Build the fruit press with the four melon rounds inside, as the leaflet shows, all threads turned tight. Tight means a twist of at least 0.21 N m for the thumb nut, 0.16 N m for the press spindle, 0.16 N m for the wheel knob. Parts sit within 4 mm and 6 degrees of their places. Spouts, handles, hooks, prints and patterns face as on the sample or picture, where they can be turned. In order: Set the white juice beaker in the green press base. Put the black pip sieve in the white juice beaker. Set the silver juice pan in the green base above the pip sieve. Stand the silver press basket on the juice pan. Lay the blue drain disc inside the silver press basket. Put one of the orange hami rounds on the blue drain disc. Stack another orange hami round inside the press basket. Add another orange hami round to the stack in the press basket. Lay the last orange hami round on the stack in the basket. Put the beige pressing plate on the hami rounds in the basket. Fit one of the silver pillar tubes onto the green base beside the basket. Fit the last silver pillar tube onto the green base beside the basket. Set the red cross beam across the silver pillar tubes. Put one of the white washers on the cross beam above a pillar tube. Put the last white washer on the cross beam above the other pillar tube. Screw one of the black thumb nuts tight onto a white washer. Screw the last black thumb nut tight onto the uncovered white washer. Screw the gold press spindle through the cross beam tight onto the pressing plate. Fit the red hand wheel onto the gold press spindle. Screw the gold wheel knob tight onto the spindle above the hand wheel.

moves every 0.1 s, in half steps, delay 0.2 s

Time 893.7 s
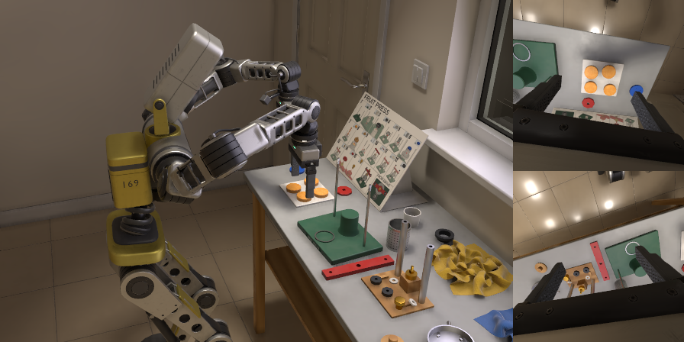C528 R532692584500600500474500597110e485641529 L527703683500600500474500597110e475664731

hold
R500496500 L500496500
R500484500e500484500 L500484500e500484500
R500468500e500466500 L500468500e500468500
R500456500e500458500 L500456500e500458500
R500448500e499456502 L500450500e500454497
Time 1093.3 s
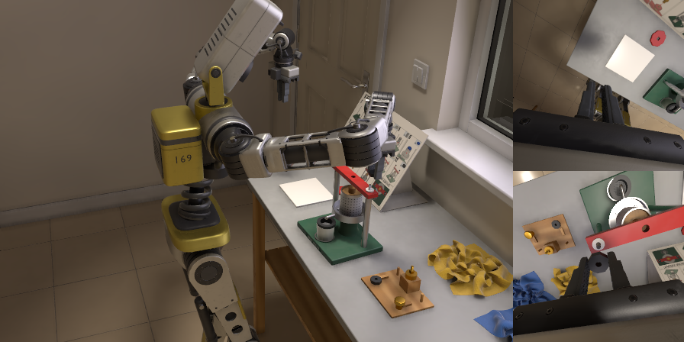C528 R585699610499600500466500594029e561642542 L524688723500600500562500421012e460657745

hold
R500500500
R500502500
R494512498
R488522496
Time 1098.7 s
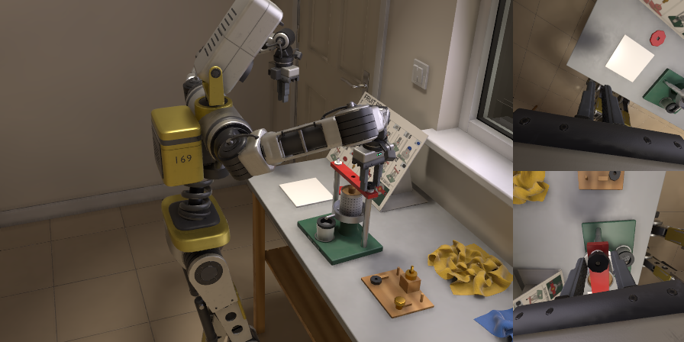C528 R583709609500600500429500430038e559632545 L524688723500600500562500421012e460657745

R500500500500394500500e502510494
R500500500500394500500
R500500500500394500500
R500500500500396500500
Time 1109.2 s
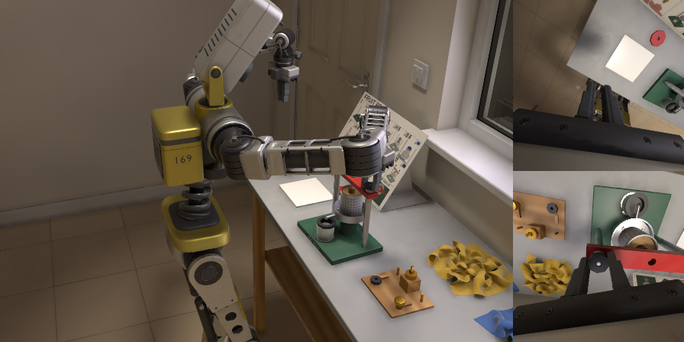C528 R583709609500600500448500586029e562646541 L524688723500600500562500421012e460657745

R500500500500606500500e498488503
R500500500500606500500
R501500498500606500500
R501500498500606500500
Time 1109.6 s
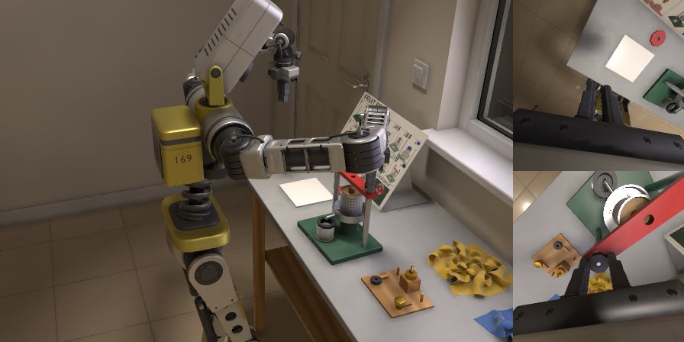C528 R583709610500600500526500597029e561644541 L524688723500600500562500421012e460658745

R501500498500606500500e498486503
R500500497500606500500
R500500497500606500500
R500500497499606502500
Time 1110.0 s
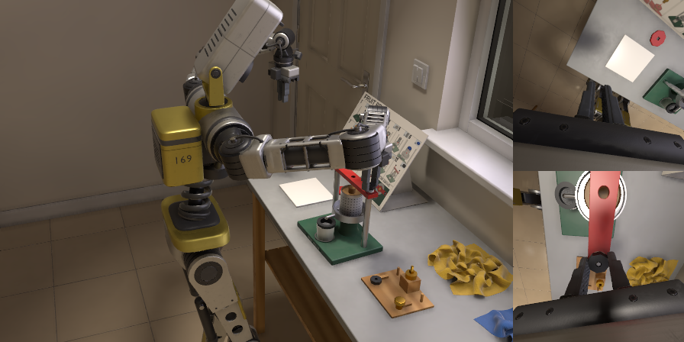C528 R583709610500600500587500548029e561642542 L524688723500600500562500421012e460657745

R500500497500606500500e498488503
R500500497500606500500
R498500499500606500500
R498500499500606500500e496486502
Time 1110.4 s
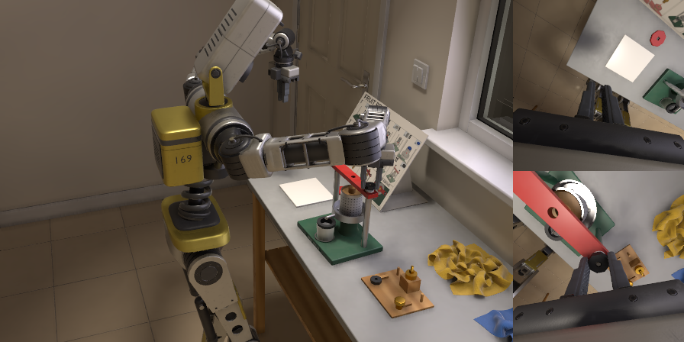C528 R583709610500600500596500471029e561640542 L524688723500600500562500421012e460657745

R498500499500606500500
R497500498500606500500
R497500498500606500500e496484502
R497500498500606500500
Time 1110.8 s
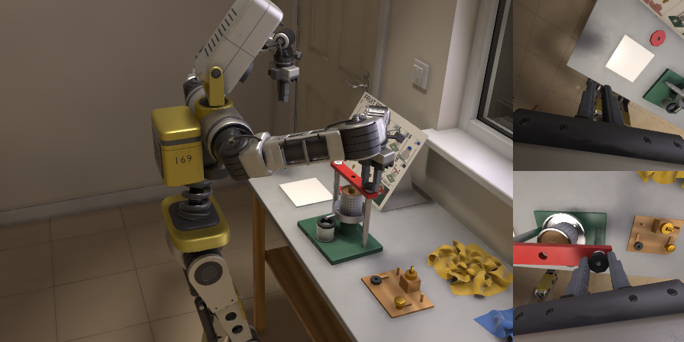C528 R583709610500600500545500411029e560638543 L524688723500600500562500421012e460658745

R498500499500606500500
R497500500500606500500
R497500500500604500500e494482508
R497500500500604500500
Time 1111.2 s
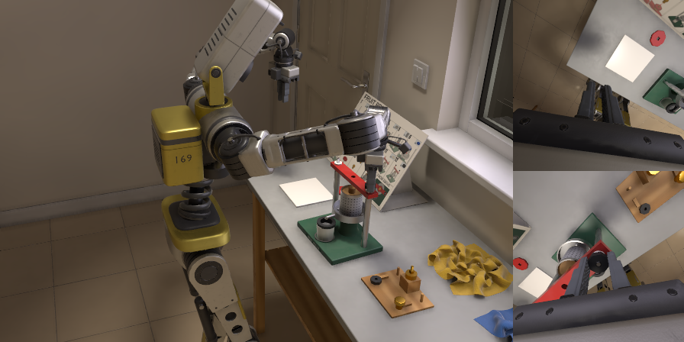C528 R583709609500600500467500406029e559635544 L524688723500600500562500421012e460657745

R497500500500606500500
R497500500500606500500
R497500500502598501510e495480511
R497500500502562501509
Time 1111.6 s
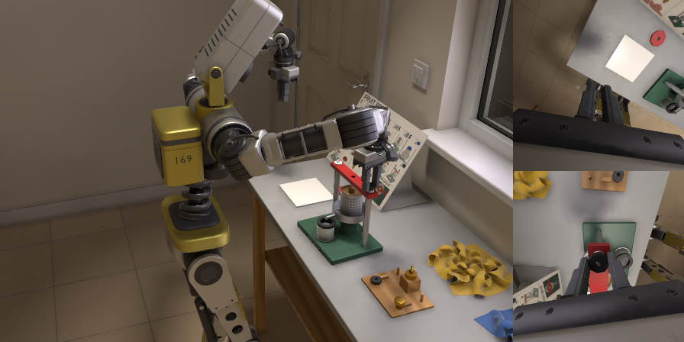C528 R583709609500600500406500467029e558631546 L524688723500600500562500421012e460658745

R500500500500522500500
hold
R502500501500492500500
R500500500500456500500
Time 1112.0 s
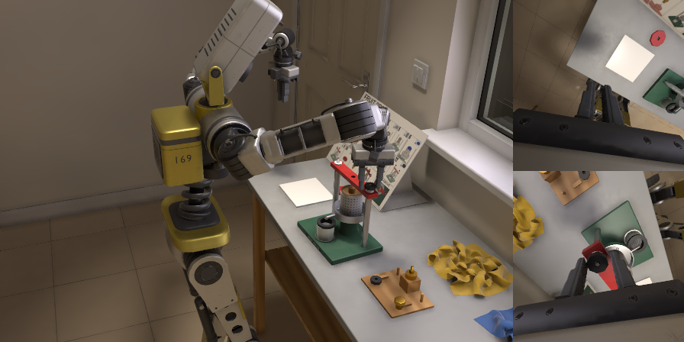C528 R583709609500600500400500494038e557629547 L524688723500600500562500421012e460657745

R500500500500416500500
R500500500500398500500
R500500500500396500500
R500500500500396500500
